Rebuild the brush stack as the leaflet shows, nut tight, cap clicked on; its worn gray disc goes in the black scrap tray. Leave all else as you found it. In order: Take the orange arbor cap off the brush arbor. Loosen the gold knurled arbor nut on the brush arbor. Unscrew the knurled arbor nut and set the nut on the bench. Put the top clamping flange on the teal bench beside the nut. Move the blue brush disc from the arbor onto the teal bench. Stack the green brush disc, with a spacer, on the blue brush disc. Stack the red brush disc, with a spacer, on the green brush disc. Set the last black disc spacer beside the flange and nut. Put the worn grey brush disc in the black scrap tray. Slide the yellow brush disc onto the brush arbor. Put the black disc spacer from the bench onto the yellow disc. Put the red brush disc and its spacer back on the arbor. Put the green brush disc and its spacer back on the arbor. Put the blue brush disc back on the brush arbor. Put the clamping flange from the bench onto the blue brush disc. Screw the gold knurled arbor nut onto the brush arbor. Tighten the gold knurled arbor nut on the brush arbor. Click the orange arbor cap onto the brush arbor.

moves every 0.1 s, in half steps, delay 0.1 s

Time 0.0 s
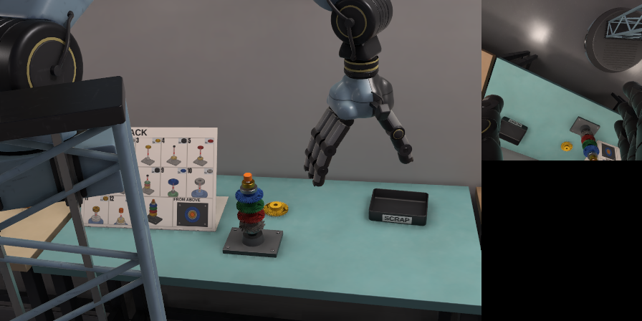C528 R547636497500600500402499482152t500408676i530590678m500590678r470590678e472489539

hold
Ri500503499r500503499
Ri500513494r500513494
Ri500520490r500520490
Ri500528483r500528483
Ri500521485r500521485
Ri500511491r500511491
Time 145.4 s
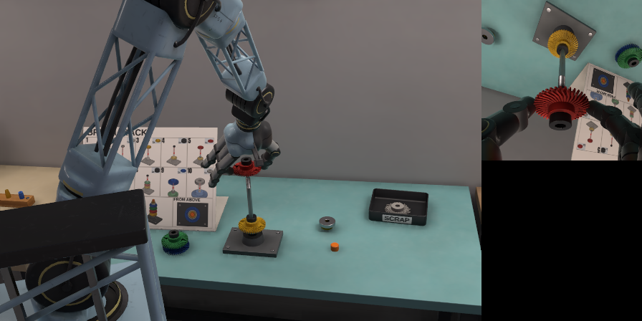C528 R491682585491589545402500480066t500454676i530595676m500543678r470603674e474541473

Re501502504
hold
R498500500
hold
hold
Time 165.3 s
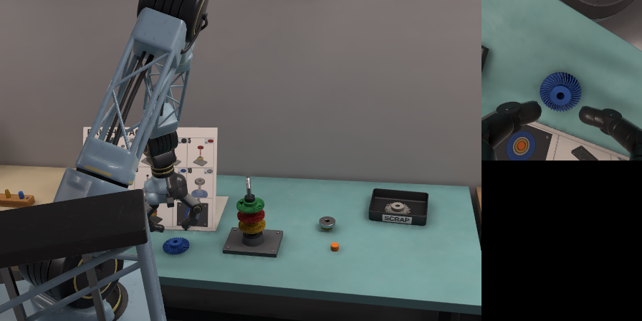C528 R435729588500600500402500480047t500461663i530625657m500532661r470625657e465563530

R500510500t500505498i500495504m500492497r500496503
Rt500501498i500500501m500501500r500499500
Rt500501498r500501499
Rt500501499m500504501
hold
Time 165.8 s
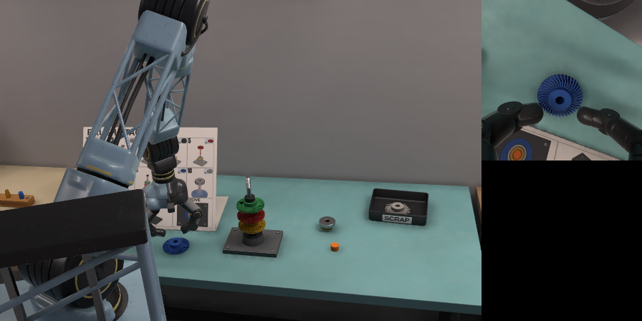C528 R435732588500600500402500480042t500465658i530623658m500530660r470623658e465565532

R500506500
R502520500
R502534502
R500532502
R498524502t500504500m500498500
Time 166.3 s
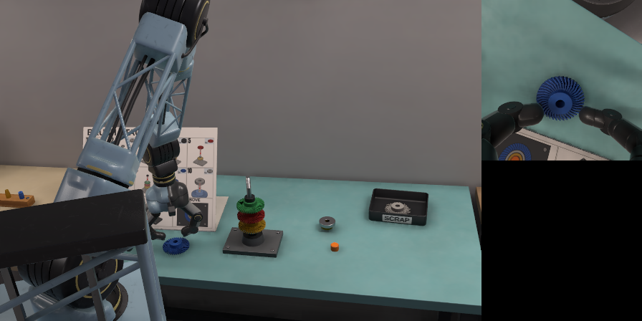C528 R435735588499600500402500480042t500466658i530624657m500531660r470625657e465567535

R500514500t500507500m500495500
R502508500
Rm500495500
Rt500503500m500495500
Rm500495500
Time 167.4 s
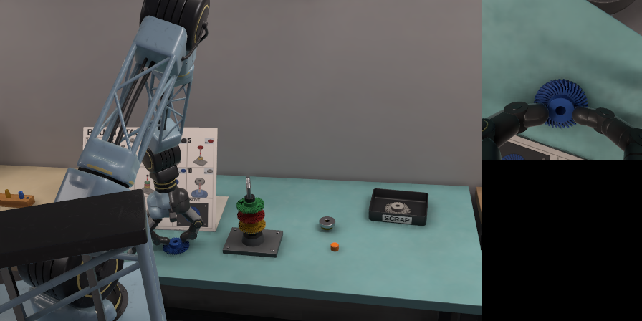C528 R435739588499600500402500480028t500472658i530621660m500523660r470621660e464570538

Ri500493505m500493497r500492506
Rt500506498i500494505m500492497r500493505
R500488500i500492505m500491496r500492505
R500470500t500507497i500492505m500490496r500493505
R506442499t500508497i500492505m500489496r500492504
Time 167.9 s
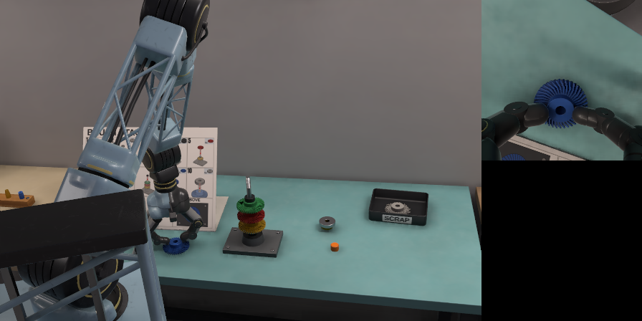C528 R435738588499600500402500480028t500472658i530611667m500523660r470609669e464569537

R512416498t500508496i500492504m500488495r500493504
R524396498i500492504e525448420
R534392499t500508496i500493504m500487494r500494503
R548394499
R559398499i500496502r500496502
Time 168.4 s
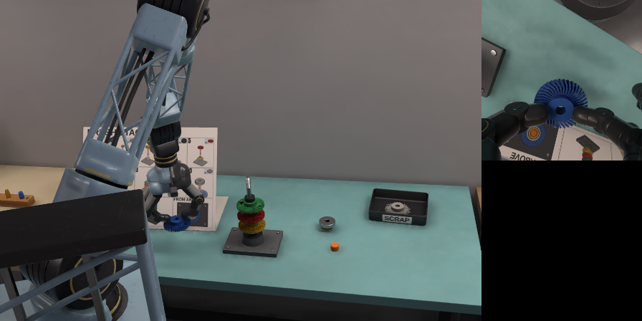C528 R440717588500600501402500479027t500472658i530599674m500523660r470600674e467558521

R568404498
R576412497
R583418498
R591424499e523484438
R597432498
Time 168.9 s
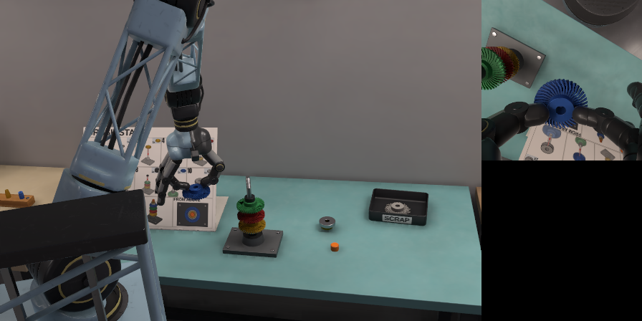C528 R457694587500600501402500479027t500472658i530595676m500523660r470596676e471548501

R603440497
R603452499
R601466497
R583490498
R556510498
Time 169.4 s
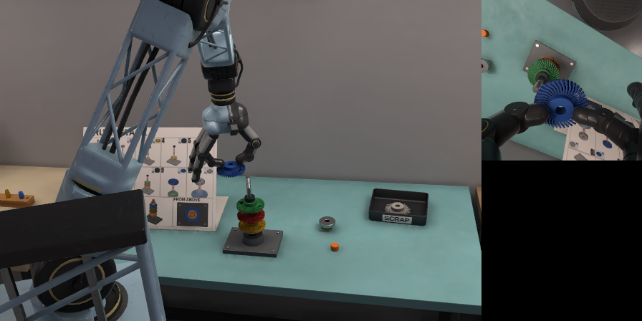C528 R482679587500600501402500479027t500472658i530595676m500523660r470596676e477547490

R526520500
R508520501
R502512500
hold
hold
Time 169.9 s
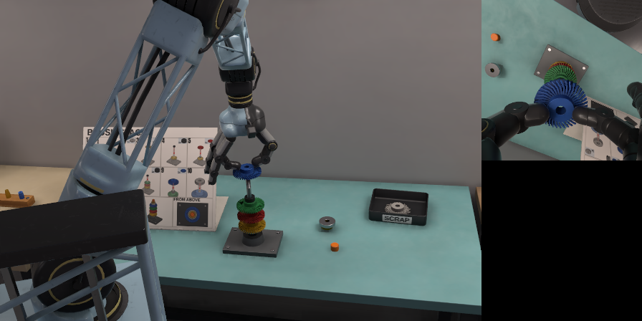C528 R490683587500600500402500480027t500472658i530595676m500523660r470596676e481550490

hold
hold
R500504500
R500508498
R500510498
R500510500
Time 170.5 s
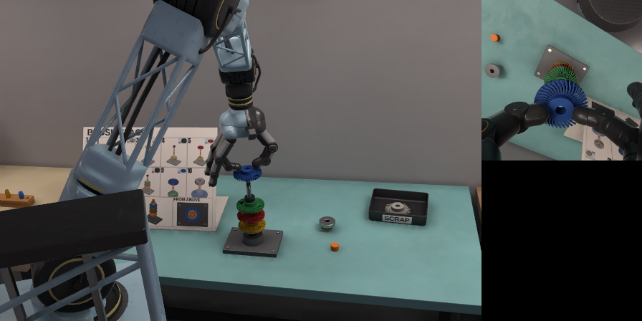C528 R490684586500600500402500480027t500472658i530595676m500523660r470596676e481550491

R500508502
R500508500
R498508500
R498508500
hold
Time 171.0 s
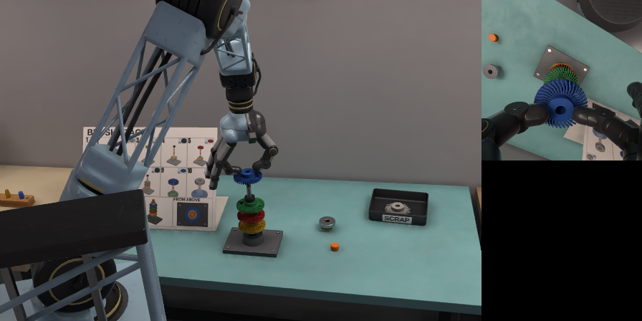C528 R490686586500600501402500480027t500472658i530595676m500523660r470596676e482551492

hold
hold
R500520498e513510504
R500542500
R502558500
R500558500t500506497m500490495r500499500
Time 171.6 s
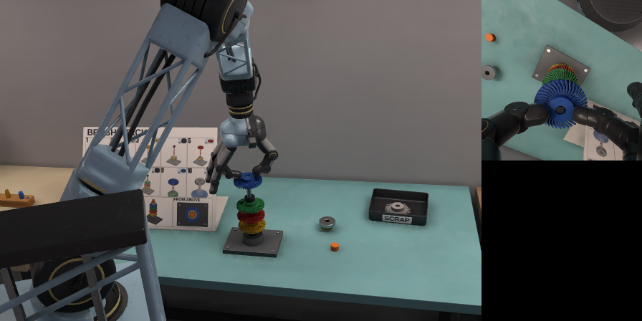C528 R490691586500600500402500480027t500472658i530595676m500523660r470596676e484553493

R498544498t500502499m500496499
R500530500t500500501m500500501r500501500
Rt500499500m500501500r500501500
R500500498
Rt500498500m500502500
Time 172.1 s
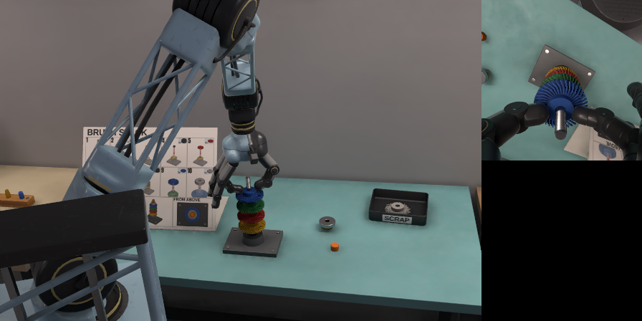C528 R490700586500600500402500480028t500472659i530595676m500523660r470596676e487557497

Rt500496500i500507497m500505500r500506497
Rt500497500i500516491r500516491
Rt500499500i500517490r500520487
Ri500516490r500519487
R500490500i500513490r500514490
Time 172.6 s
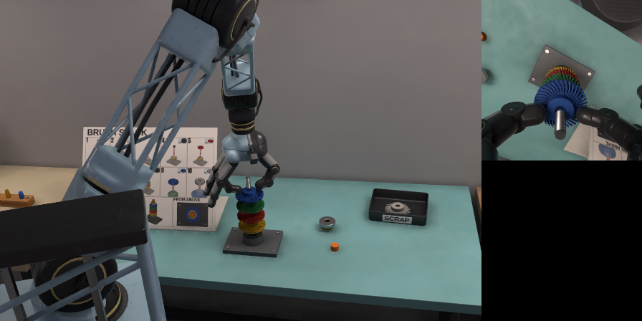C528 R490700586500600501402500480036t500469658i530608669m500528660r470609669e487557497

R500472500i500511491r500509493
R500466500i500508494
Rr500502498
R498496500
Rr500501499
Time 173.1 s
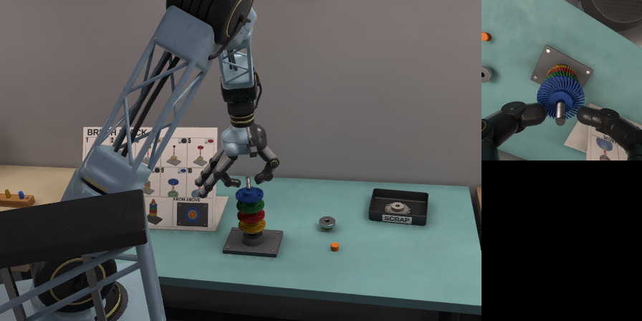C528 R490695586500600501402500480036t500469658i530624657m500529660r470624658e485554495

hold
hold
Rt500493507i500500499m500507507
Rt500476517m500526517
Rt500454519i500501499m500548518
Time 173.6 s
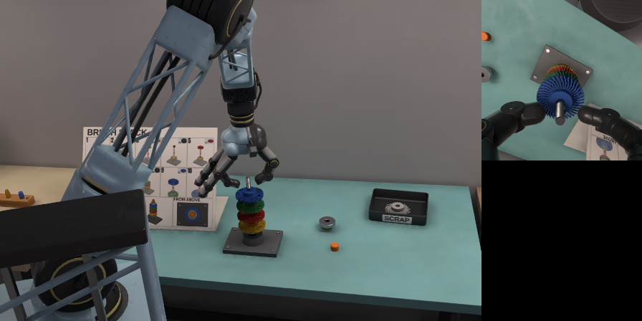C528 R490695586500600501402500480044t500466662i530623658m500533665r470624657e485554495

Rt500452512m500551510
Rt500461502
Rt500478497m500516498
hold
hold
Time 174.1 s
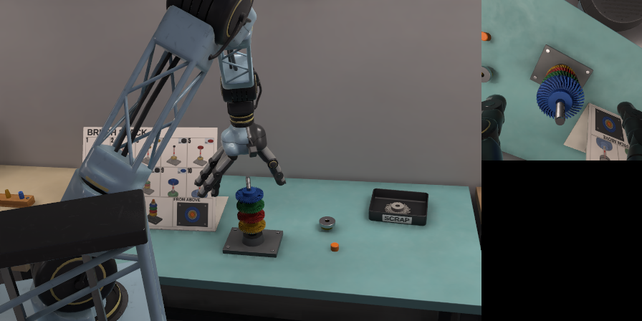C528 R490695586500600501402500480152t500410677i530625657m500590679r470624657e485554495

R500474500
R500448500
R500428500
R502430500t500501500m500499500
R519448503t500505500m500495500e497490478
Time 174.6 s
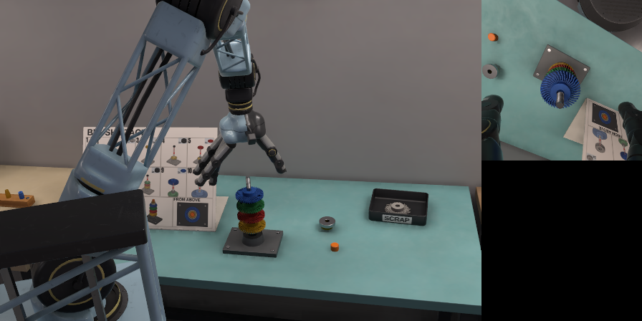C528 R490685586500600501402500479152t500407676i530625657m500590678r470624657e482551492

R536470509t500508500m500492500
R567490516t500510499m500490499
R591502525t500510499m500490499
R605516527t500509499m500490499
R607528527t500507500m500490500
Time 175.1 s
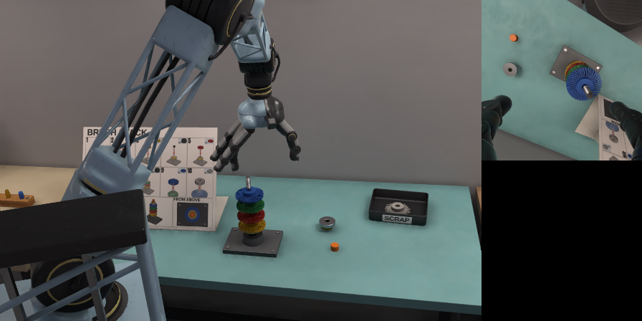C528 R505679590500600500402500479132t500420676i530625657m500576678r470624657e486553490

R603540527t500506500m500490500
R599552526t500507500m500489500e558564526
R590566523t500507500m500489500
R582576520t500508500m500489500
R569588518t500508500m500489500
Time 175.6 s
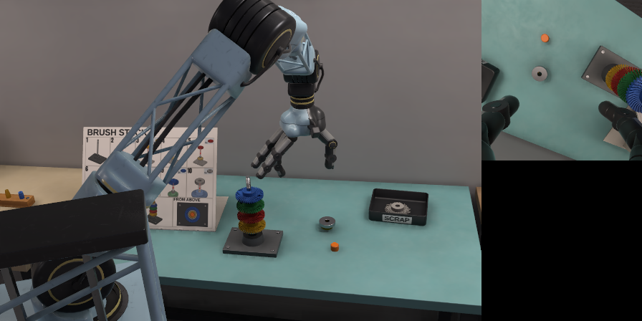C528 R530692596499600500402499480106t500430676i530625657m500560678r470624657e501569497

R557596516t500509500m500488500
R544606512t500509499m500488500
R530608510t500509499m500488500e534566527
R517602506t500509500m500495500
R506588501t500509500m500495500
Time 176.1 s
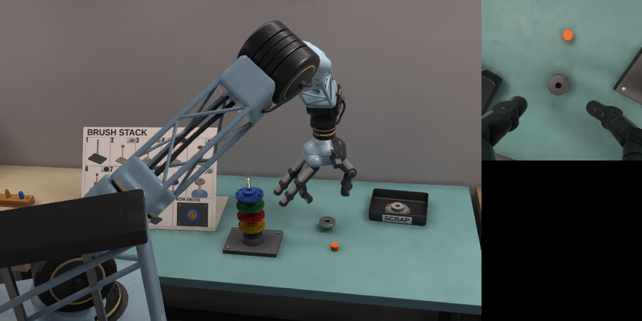C528 R542717600499600500402499480077t500442675i530625657m500543678r470624657e512587505

R500562500t500510500m500496500
R498536500t500511500m500497500
Rt500511500
R498504500t500502500i500499501m500494499r500499501
Rt500501500i500500501m500499500r500501500
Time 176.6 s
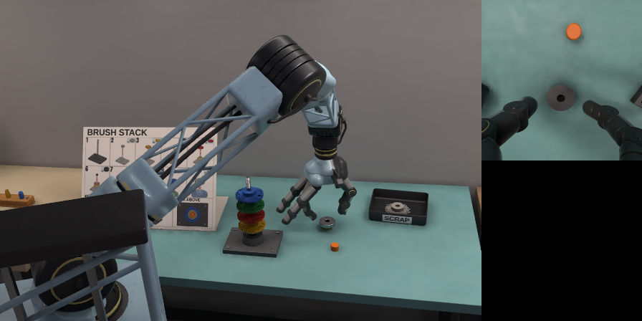C528 R543729600500600501402500480060t500456676i530625657m500539678r470624657e515594508

Rt500502500
Rm500498500r500499500
R500508500t500501500m500501500r500499500
R500526500t500501500m500501500
R500536500t500502500i500502498r500505496
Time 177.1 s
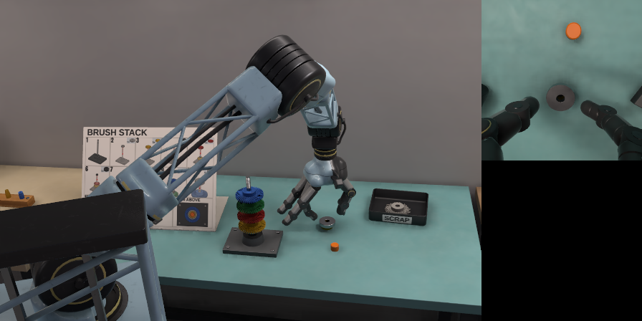C528 R543730600500600501402500480056t500457676i530623659m500537678r470620661e515594509

R502532500r500505496
R502522498t500503500i500502498m500497500
R500514498t500506500m500493500
R500508500t500509500m500490500
Rt500511500m500496500
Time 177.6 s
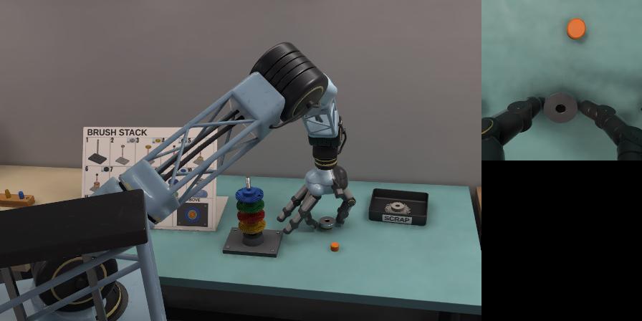C528 R543737600500600501402500480049t500461676i530622659m500533678r470624657e516598510

Rt500505500m500496500
Rt500501500m500499500
Rt500504498i500501499m500489497r500498501
Rt500510497i500497503m500481495r500495505
Rt500514496i500493506m500477493r500493506
R500494500i500491507m500479493r500492506
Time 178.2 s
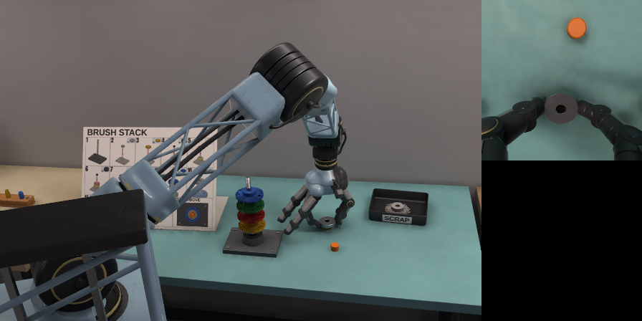C528 R543737600500600501402500480038t500467676i530621660m500528678r470622659e516599511

R500478500t500515496i500491507m500479493r500492506
R498456500i500493505r500492506
R496424499i500495503r500492505e489460477
R492398497r500492505
R483384496i500496502r500492505
